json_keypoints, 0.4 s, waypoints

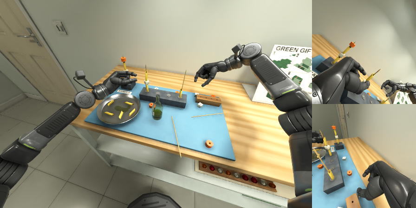R 613 -322 102, -21 50 -84, 93 38 0, 23, tips 15 20 125, 15 73 126, 6 44 74, -10 40 66, -21 39 60. L 609 25 152, 1 -100 0, -99 -1 -12, 9, tips 15 -29 124, 15 -64 125, 7 -44 74, -9 -40 66, -21 -39 59. Base. Head -8 35. Camera 164 -13 407, 71 -11 -70, -14 -99 2
{"right": {"points": [638.0, -382.3, 203.0, 593.4, -330.0, 102.2, 633.2, -313.8, 102.2], "thumb": [15.1, 20.3, 124.6], "index": [15.5, 72.9, 125.7], "middle": [5.9, 43.7, 74.1], "ring": [-9.7, 40.2, 66.2], "little": [-20.9, 38.9, 59.8]}, "left": {"points": [608.0, 145.0, 152.4, 594.9, 24.8, 150.4, 624.1, 25.2, 154.0], "thumb": [15.0, -29.4, 124.3], "index": [15.1, -63.9, 125.3], "middle": [6.6, -43.6, 73.7], "ring": [-9.4, -40.2, 65.8], "little": [-21.3, -39.0, 59.2]}, "base": [0.0, 0.0, 0.000], "head": [-0.138, 0.611]}

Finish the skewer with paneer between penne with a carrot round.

{"right": {"points": [649.8, -343.0, 183.8, 610.6, -288.9, 82.8, 640.1, -276.9, 82.8], "thumb": [15.3, 30.5, 122.3], "index": [15.7, 62.3, 123.4], "middle": [6.0, 43.7, 72.9], "ring": [-9.7, 40.2, 65.1], "little": [-21.0, 38.9, 58.8]}, "left": {"points": [561.8, 160.5, 170.9, 562.6, 40.4, 157.9, 589.2, 42.8, 170.0], "thumb": [15.1, -29.0, 124.4], "index": [14.8, -64.4, 125.3], "middle": [6.6, -43.5, 73.4], "ring": [-9.4, -40.2, 66.2], "little": [-21.3, -39.0, 59.7]}}
